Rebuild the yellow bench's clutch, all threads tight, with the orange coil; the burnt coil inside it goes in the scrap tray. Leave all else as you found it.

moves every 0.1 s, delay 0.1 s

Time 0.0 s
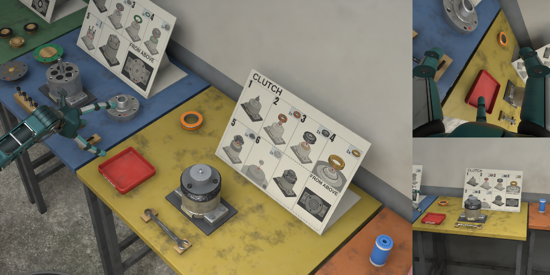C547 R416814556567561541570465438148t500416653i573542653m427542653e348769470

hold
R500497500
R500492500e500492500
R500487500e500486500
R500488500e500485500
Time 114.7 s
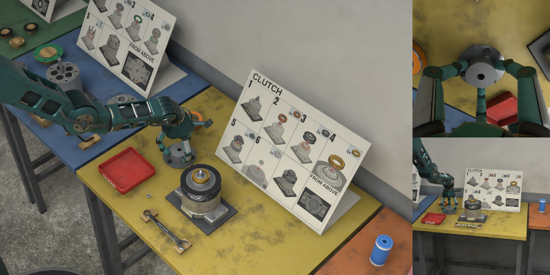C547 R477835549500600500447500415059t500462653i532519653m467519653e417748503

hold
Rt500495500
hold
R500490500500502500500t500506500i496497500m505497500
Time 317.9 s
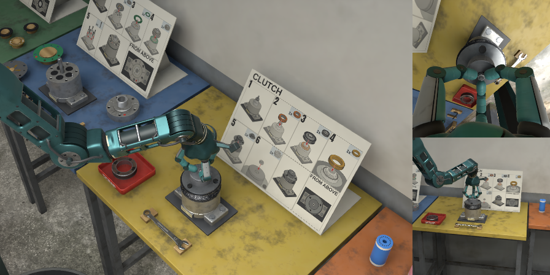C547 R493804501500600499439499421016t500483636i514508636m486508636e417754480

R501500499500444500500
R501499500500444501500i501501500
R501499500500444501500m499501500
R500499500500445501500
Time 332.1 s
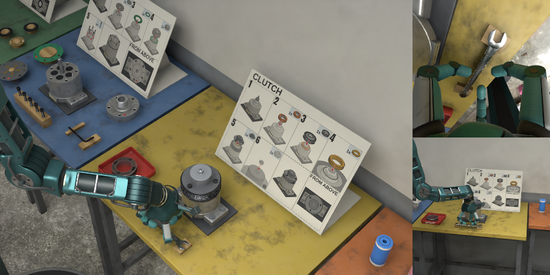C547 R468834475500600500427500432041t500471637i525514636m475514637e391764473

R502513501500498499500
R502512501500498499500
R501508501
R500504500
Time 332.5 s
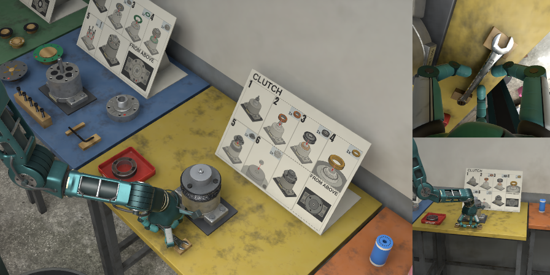C547 R469840476500600500428500430041t500472637i525514636m475514637e393764472

hold
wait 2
Rt500507500i495497500m505497500
Rt500512500i490494500m510494500
Rt500512500i490494500m511494500
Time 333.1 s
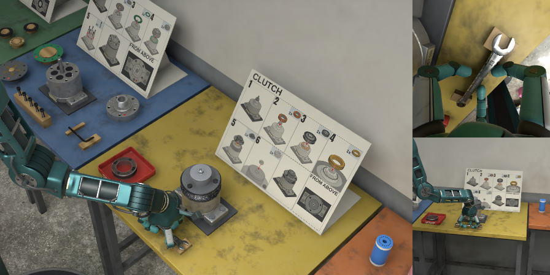C547 R469840476500600501428501430039t500473637i524514636m476514637e393764472

Rt500499499i499499499m502499498
Rt500500498i497498497m503498497
Rt500502497i495497496m504498496
Rt500505497i493496496m506496496
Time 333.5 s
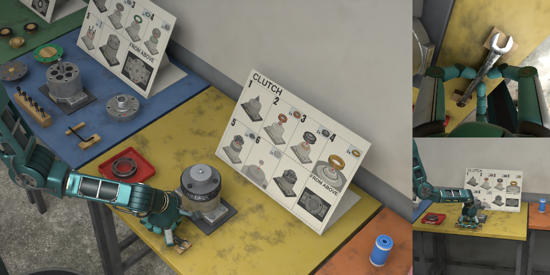C547 R469840476500600500428501430024t500479636i517510636m483510636e393764472

Rt500504498
Rt500505498i496498498m504498498
Rm504498499
Ri497498499
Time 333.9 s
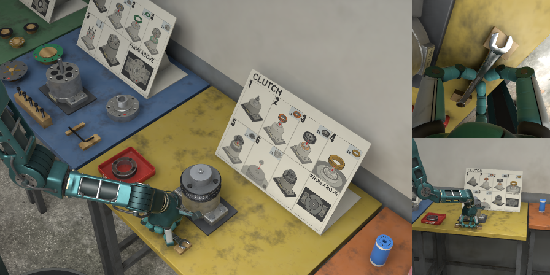C547 R469840476500600500428501430016t500481635i513508634m487508633e393764472

hold
hold
hold
R500492500
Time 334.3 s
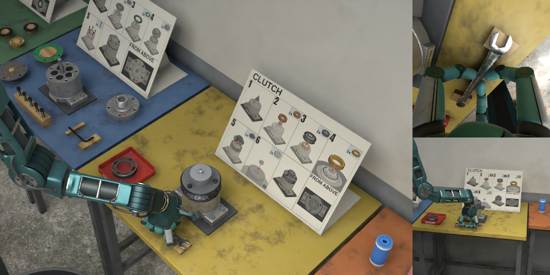C547 R469840476500600501428501430015t500481636i513507634m487507634e393764472

R500482500
R499470499
R498462499
R499457499
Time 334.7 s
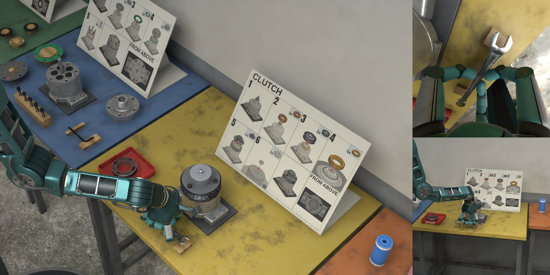C547 R468833475501600501428501430015t500481636i513507634m488507634e391764472

R499456499
R499456498
R499457499500499501500
R499462503500497501500
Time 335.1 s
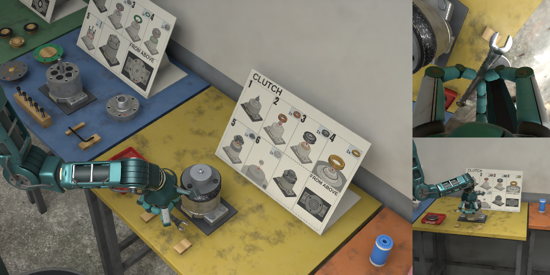C547 R468815475501600500428501430015t500481636i513507634m488507634e390764472

R500470508500494500500
R501483516500489500500
R502495523501484500500
R503500527501481500500
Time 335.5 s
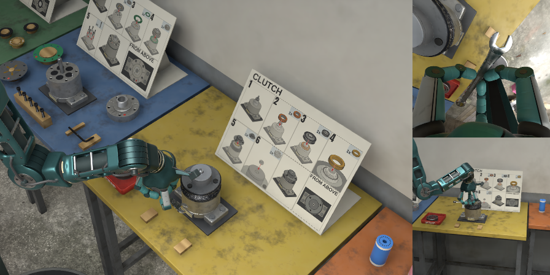C547 R468802478501600500435501424015t500481636i513507634m488507634e393764473

R504500527501481500500
R503501527501481499500
R502501526501481499500
R502500526501482499500
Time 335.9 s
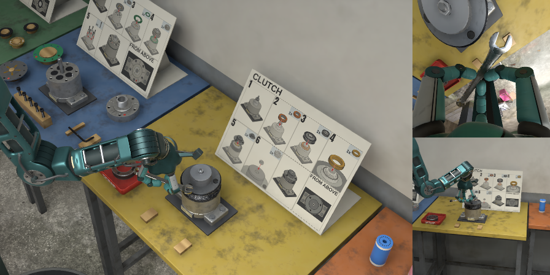C547 R469802490501600502458502409015t500481636i513507634m488507634e397763474

R502500526501483500500
R502500519501487500500
R501500511501492500500
hold
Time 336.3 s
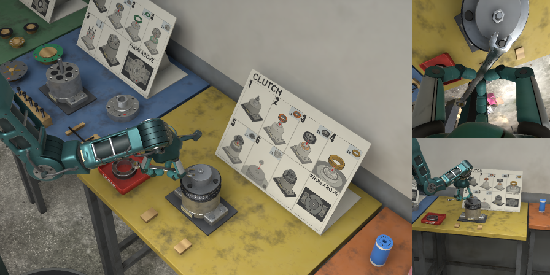C547 R470803500501600503481503402015t500481636i513507634m488507634e402761477

hold
R500500499
hold
hold
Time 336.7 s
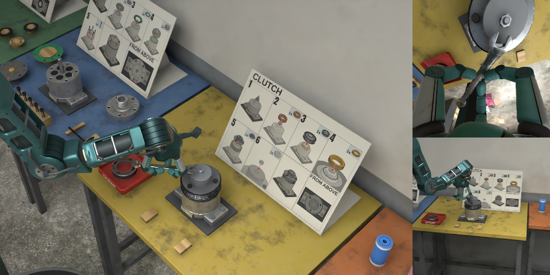C547 R470803501501600503484503401015t500481636i513507634m488507634e402761477

R502503501501500500500
R503506501502500500500
R504507500503500500500
R504506500
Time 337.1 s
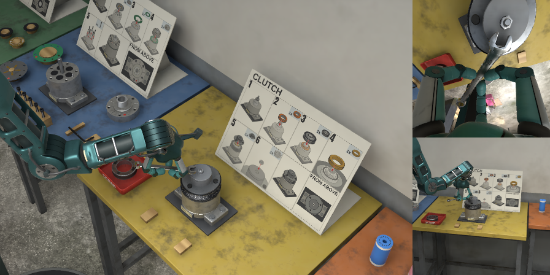C547 R471804501501600504484505401015t500481636i513507634m488507634e403761477

R503504500501500500500
hold
hold
hold
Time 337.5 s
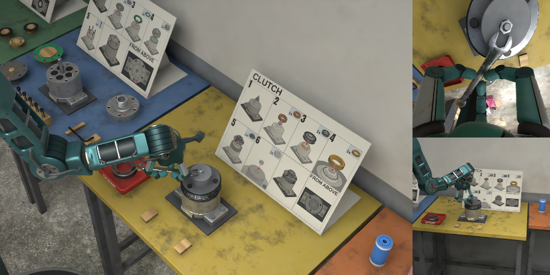C547 R472806501501600507484507402015t500481636i513507634m488507634e404760477

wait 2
R500499500
R501499500
hold
R502500501
R503500501
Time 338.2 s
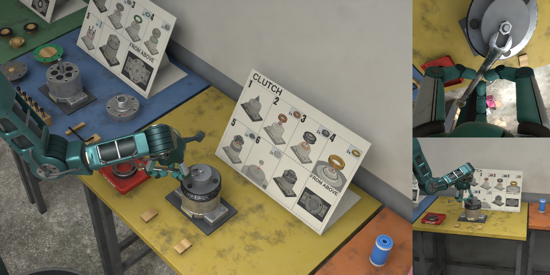C547 R472806501501600507484507402015t500481636i513507634m488507634e404760477

R503499500
R502499500
R501500500
hold
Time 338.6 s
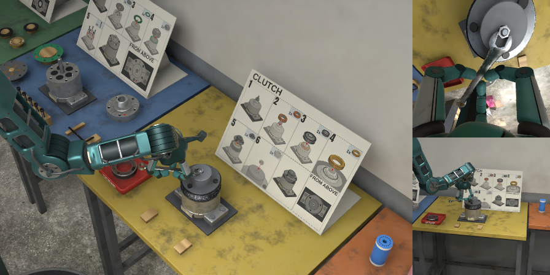C547 R473806501501600507484507402015t500481636i513507634m488507634e405760477

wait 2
R502499500
R505499501
R506499501
R505500501
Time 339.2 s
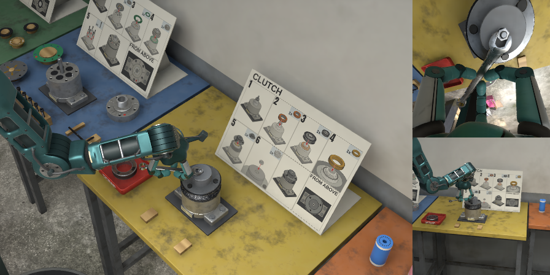C547 R474806501501600507484507402015t500481636i513507634m488507634e406759477

R503500501
hold
hold
hold
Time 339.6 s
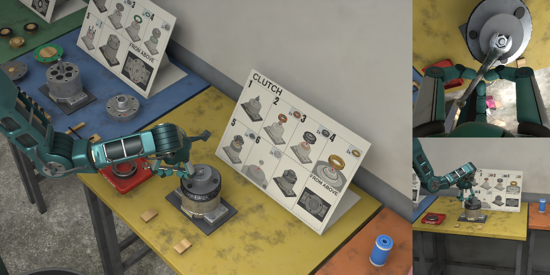C547 R476806502501600507484507402015t500481636i513507634m488507634e407759477

hold
R500500503500506500500
R501500506500511500500
R501499508500513500500
R502499510500514500500
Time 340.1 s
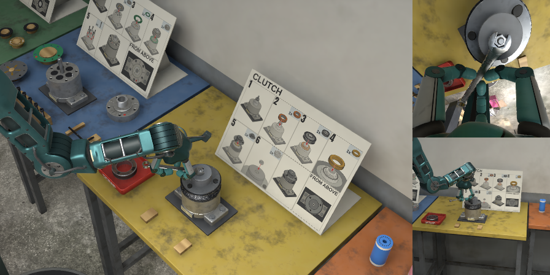C547 R476806502501600506476506403015t500481636i512507634m488507634e406759477

R502499511500514500500
R503499511500514500500
R504499511501514500500
R504499512501514499500
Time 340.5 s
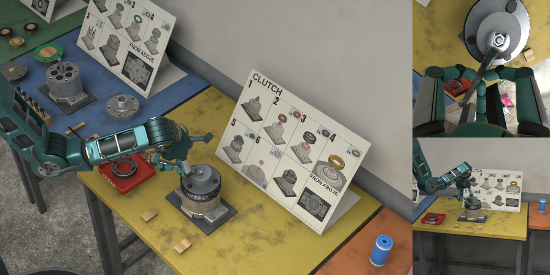C547 R476806505502600506458506410015t500481636i512507634m487507634e403760479

R505499512500514499500
R506499511500513500500
R505499510500509500500
hold
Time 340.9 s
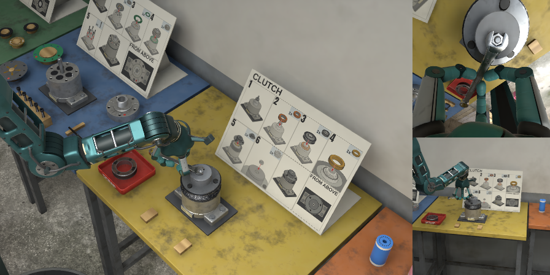C547 R477806508503600506442506419015t500481636i512507634m487508634e402761480

hold
hold
R504498506500503499500
R504498507500504499500
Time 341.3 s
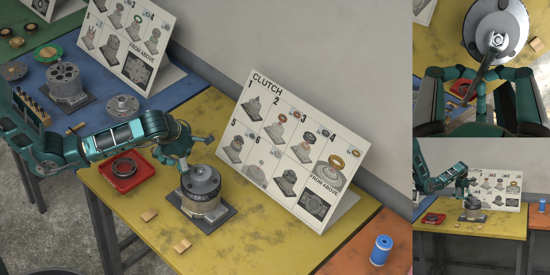C547 R478806509503600506439506421015t500481636i512507634m487508634e401761480

R504499507500503500500
R504499506500502500500
hold
hold
R505498507500503499500
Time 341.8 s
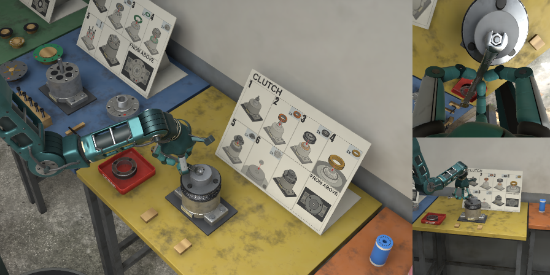C547 R478806509504600505436506423015t500481636i512507634m487508634e401761481

R505498508500505499500
hold
hold
R504499505500495500500i499500500m504497497
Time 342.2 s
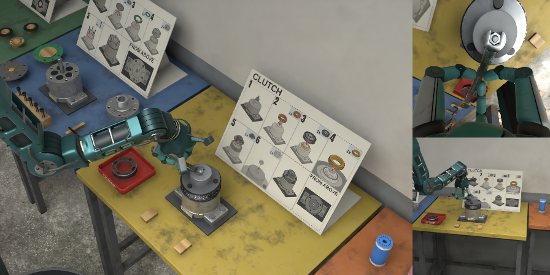C547 R478806509504600505434507425015t500481636i511507634m486508635e400761481

R502500502500490500500
R500500499500487500500
R499499497500487500500
R499499497500492500500
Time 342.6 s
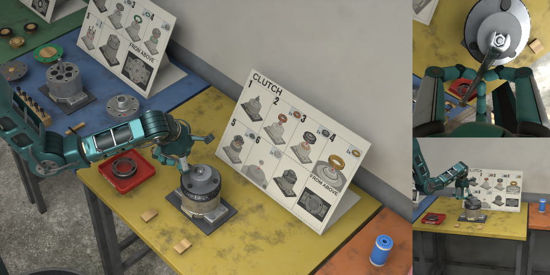C547 R478806509504600506444507418015t500481636i512507634m487507634e401761480

Ri498499498
R500500499
hold
R500500500
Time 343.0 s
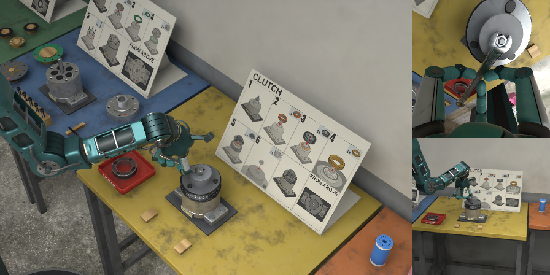C547 R477806508504600506449507414014t500481636i512507633m488507633e402761480

R496500501
R491500502
R488500502
R488499500
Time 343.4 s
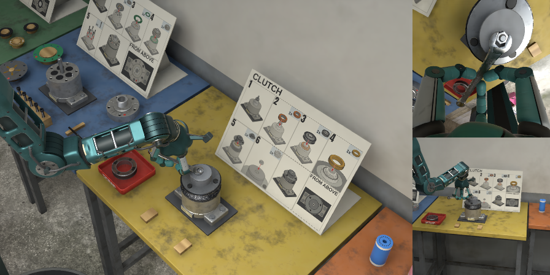C547 R476806508503600506449507414014t500481636i512507633m488507633e401761479

R490498488500503500500
R493498475500507500500
R494498467500509501500
R495497465500509500500
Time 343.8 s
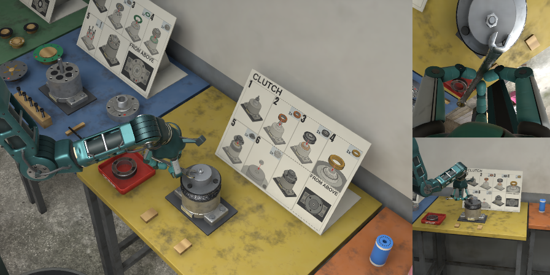C547 R472805503504600506445507417014t500481636i512507633m488507633e396763478

R495497465500509500500
R495498466500508500500
R494498466500508500500
R494498466500509500500
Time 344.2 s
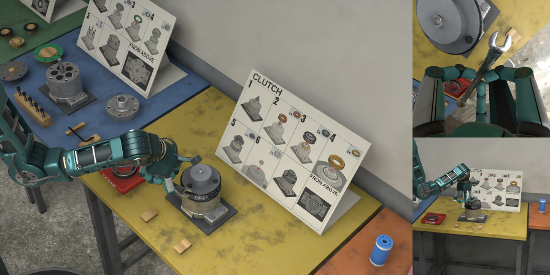C547 R469804489505600506435507424014t500481636i512507633m488507633e391764474

R495502469500508500500
R496509474500507500500
R499523485499504500500
R501537495
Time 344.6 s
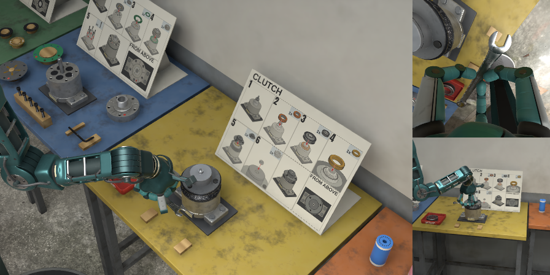C547 R467805476505600506427508432014t500481636i512507633m488507633e388765472

R501545501
R501547502
R501546502
R501544501
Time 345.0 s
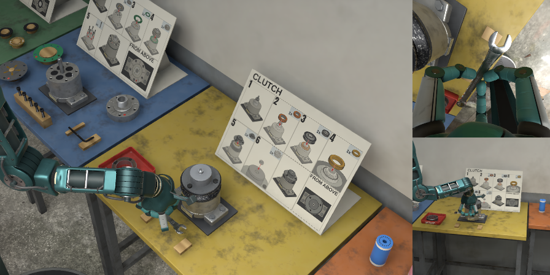C547 R467823475505600505426507433014t500481636i512507633m488507633e387765472

R500532501
R500518500
hold
R500501500
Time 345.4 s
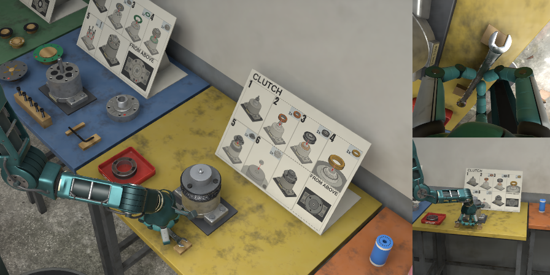C547 R468837475505600505426507433014t500481636i512507633m488507633e389765472

hold
hold
R501503501501501499500
R501506501502502498500
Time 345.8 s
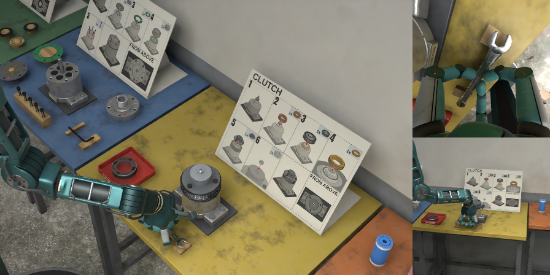C547 R468837475506600505426508433014t500481636i512507633m488507633e389765472

R501507501502502498500
R501506502502502498500
hold
hold
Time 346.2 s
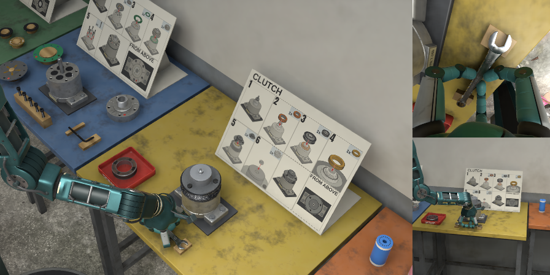C547 R468840476509599508424512436014t500481636i512507633m488507633e388765472

R500500500
hold
Rm502499499
R500500500500499500500t500502498i501501500m499500500
Rt500498499i506504502m494503502
R500500500500499500500t500495501i509505503m491505503
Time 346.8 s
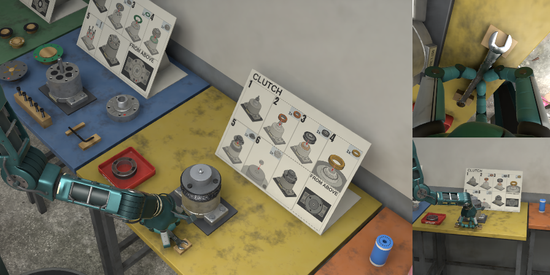C547 R468840476509599508425512435015t500481636i512507633m488507633e388765472

Rt500495501i509505503m491505503
Rt500496501
hold
hold
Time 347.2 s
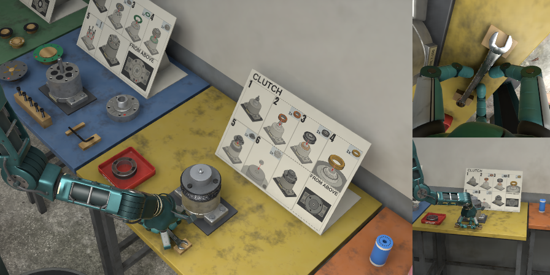C547 R468840476509599508425512435033t500475637i521512636m479512636e389765472

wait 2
R500480500t500498500i502501500m498501500
R500460500500499499500t500493500i507504501m493504501
R498451500498498493500t500489505i511507508m489506508
R496453500497497487500t500484514i511506513m486508515
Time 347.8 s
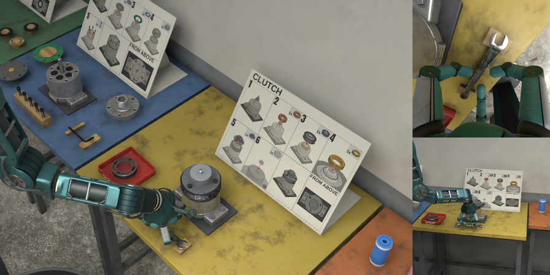C547 R469832476510599508426512434038t500473637i523514636m476514637e386765472

R496454500496496485500t500482515i515509514m487507513
R497454499496495484500t500482510i516509509m484509508
R498454499496495484500t500485503i517510504m484509503
R498455499496495484500t500485500i517510501m483510501
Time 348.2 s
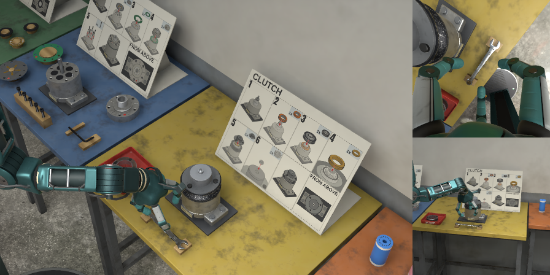C547 R468812475529596504433523429078t500452652i541523651m460523651e375766475

R498455499496496484500t500481499i517510500m483510500
R497457499496496484500t500481500i516510500m484509500
R498467500497497488500t500482501i516509500m484509500
R499480500498498493500t500487501i512507500m488507500
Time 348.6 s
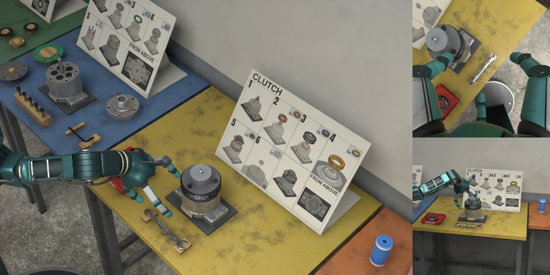C547 R467793475551586500444533424124t500430652i561535653m439535653e366766477

R500491500499499497500t500492500
Rt500495499
Rt500498499
hold
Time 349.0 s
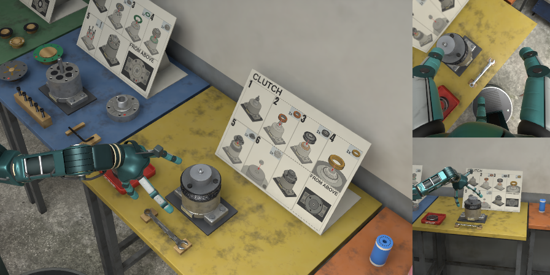C547 R467788475556583500448535422148t500417653i573542653m427542653e365766477

hold
hold
hold
hold
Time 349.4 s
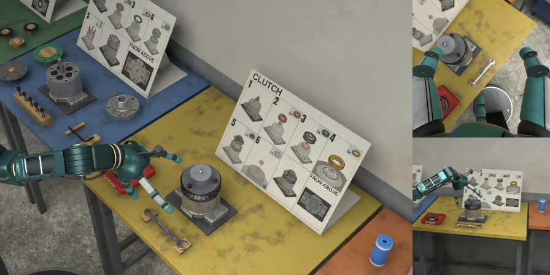C547 R467788475556583500448535422148t500416652i573542653m427542653e365766477

hold
hold
hold
hold
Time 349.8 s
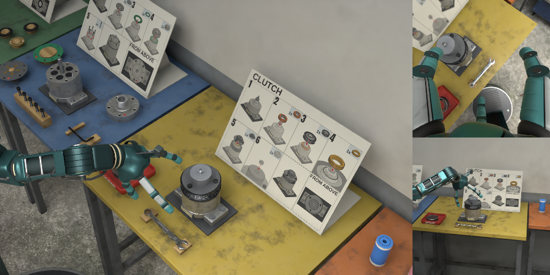C547 R467788475556583500448535422148t500416652i573542653m427542653e365766477

hold
hold
hold
hold
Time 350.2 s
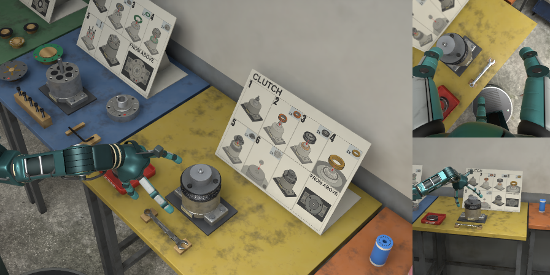C547 R467788475556583500448535422148t500416652i573542653m427542653e365766477

done
